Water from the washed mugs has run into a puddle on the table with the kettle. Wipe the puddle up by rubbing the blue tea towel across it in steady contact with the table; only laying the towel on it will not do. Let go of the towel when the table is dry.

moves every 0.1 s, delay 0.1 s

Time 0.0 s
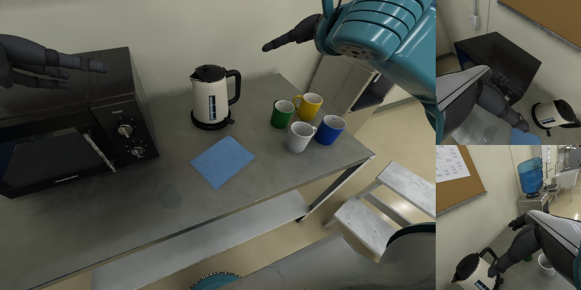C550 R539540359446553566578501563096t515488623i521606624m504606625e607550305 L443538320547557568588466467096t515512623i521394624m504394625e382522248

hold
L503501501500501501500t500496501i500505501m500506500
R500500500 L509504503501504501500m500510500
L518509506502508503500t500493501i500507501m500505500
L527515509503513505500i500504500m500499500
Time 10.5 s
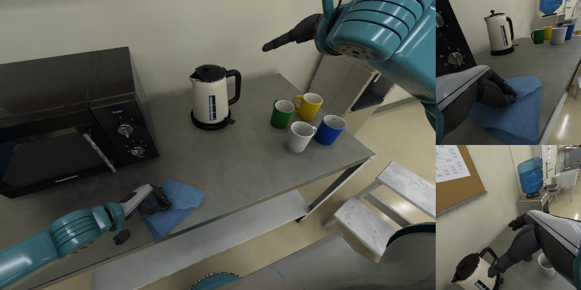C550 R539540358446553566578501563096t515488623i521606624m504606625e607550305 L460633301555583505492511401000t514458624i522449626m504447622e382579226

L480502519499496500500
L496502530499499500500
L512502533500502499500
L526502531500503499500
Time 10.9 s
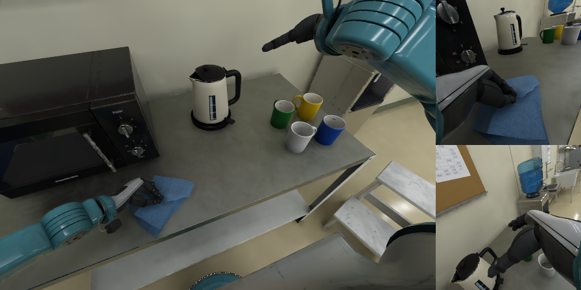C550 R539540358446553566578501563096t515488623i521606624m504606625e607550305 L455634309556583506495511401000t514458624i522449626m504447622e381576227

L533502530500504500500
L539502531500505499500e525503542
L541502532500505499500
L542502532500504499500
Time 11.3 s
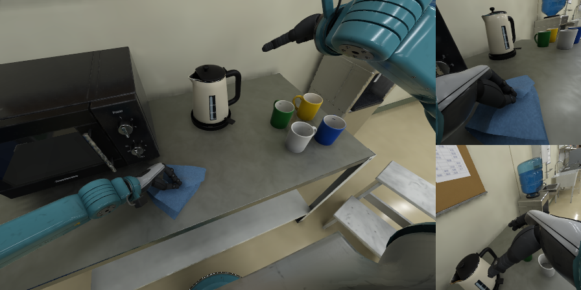C550 R539540359447553566578501563096t515488623i521606624m504606625e607550305 L469634321557582503489511401000t514458624i522449626m504447622e389578243

L542502531500504499500
L542502532500504499500
L542502532500504499500
L541502531500503499500
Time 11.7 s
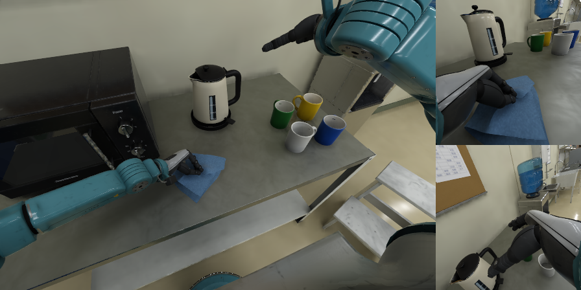C550 R539540359447553566578501563096t515488623i521606624m504606625e607550305 L486634334559581499483511402000t514457624i522449626m504447621e403577259

L539502529500503499500
L534502526e543487527
L526502522500501500500e537496516
L518502515500501500500
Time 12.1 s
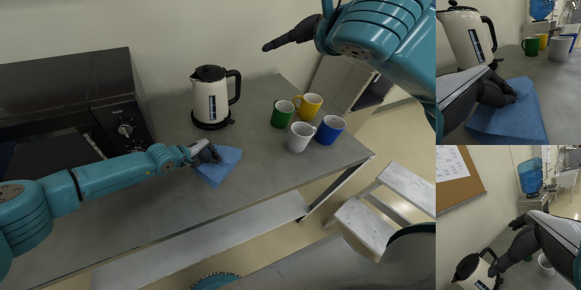C550 R539540359447553566578501563096t515488623i521606624m504606625e607550305 L501634344560580497479511403000t514457624i522449626m504447621e420571272

L511502509
L505502505
L502502502
L500502500500500500500
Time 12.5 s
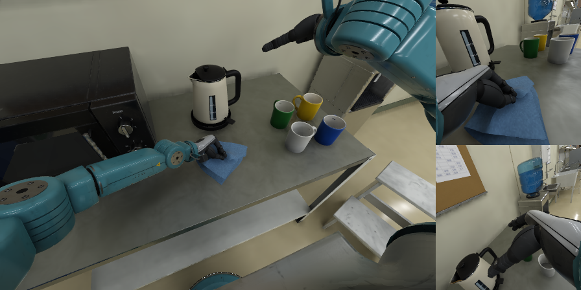C550 R539540359446553566578501563096t515488623i521606624m504606625e607550305 L505634348560580496479511403000t514457624i522449626m504447621e428572274

L500502500
hold
hold
L500500500
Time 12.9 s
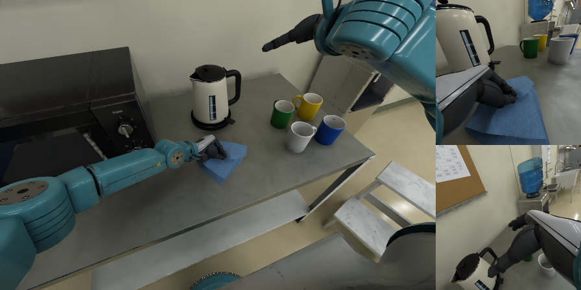C550 R539540359446553566578501563096t515488623i521606624m504606625e607550305 L505634348560580496478512403000t514457624i522448626m504447622e428572274

L500499500t504474487i497520491m500498501
L500498500t502505500i499492501m500481504
L500497500t501536502i500465501m500467505
L500497500t503541501i500463500m500465502
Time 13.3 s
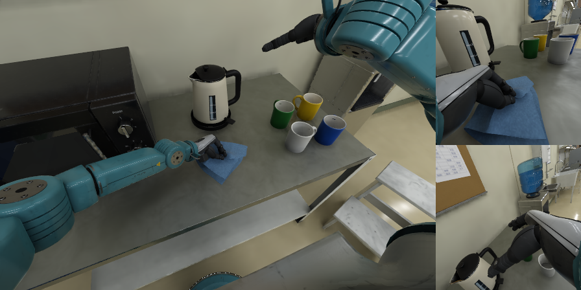C550 R539540358446553566578501563096t515488623i521606624m504606625e607550305 L505633347560580496478511403004t514459624i521444627m504435625e428571274

L500497500t501536499i499472498m500477499
L500496500t500517498i499482496
L500494500t500494499i500501497m500509500
L500489500t500494500i500502499m500506500
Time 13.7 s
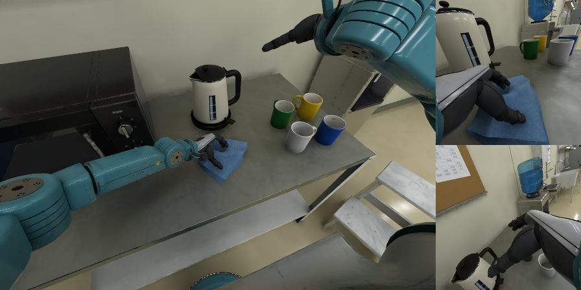C550 R539540358446553566578501563096t515488623i521606624m504606625e607550305 L505631347560580496479511403078t515500625i521407625m504407625e427570275

L499483498t500502500i500499501m500498500
L497472494t500512500i500490501m500488500
L495464488t500516499i500487500m500484500
L492460481t500513498i500489499m500487500
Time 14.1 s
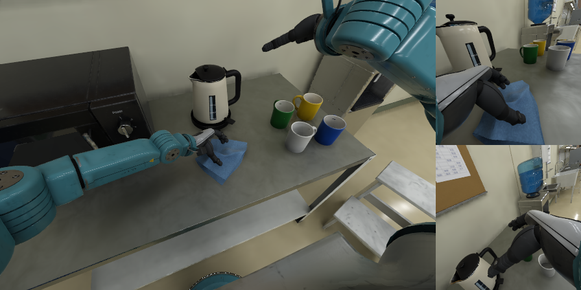C550 R539540358446553566578501563096t515488623i521606624m504606625e607550305 L504622346560580496479512403084t515502625i521403626m504404626e423566275

L490460474
L488465472
L489472474
L493481481
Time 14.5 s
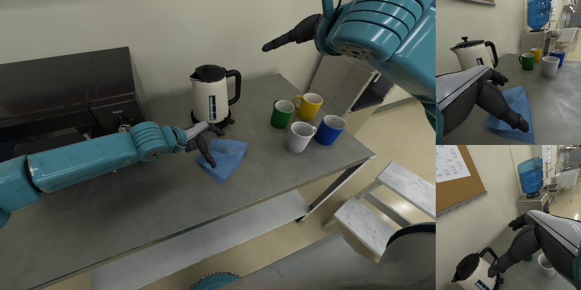C550 R539540358446553566578501563096t515488623i521606624m504606625e607550305 L499607336560580497479512403096t515512623i521396625m504394626e409561271

L496488488
L498495494
hold
hold
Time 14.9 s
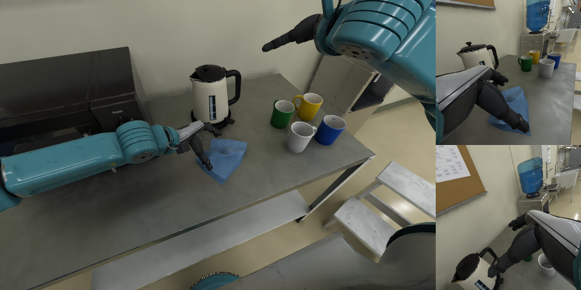C550 R539540358446553566578501563096t515488623i521606624m504606625e607550305 L498603331560580496479512403096t515512623i521396625m504394626e404560269

hold
hold
hold
hold
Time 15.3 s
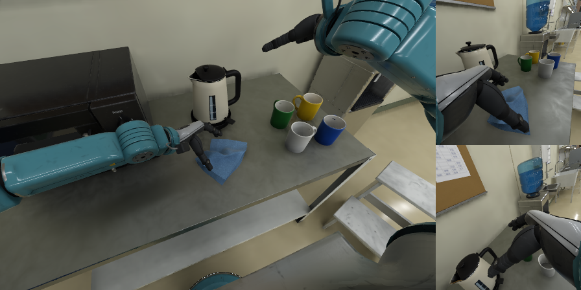C550 R539540358446553566578501563096t515488623i521606624m504606625e607550305 L498603331560580496479511403096t515512623i521396625m504394626e404560269

hold
hold
hold
hold
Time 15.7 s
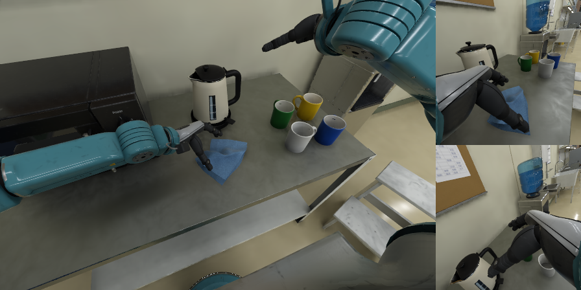C550 R539540358446553566578501563096t515488623i521606624m504606625e607550305 L498603331560580496479511403096t515512623i521396625m504394626e404559269

hold
hold
hold
hold
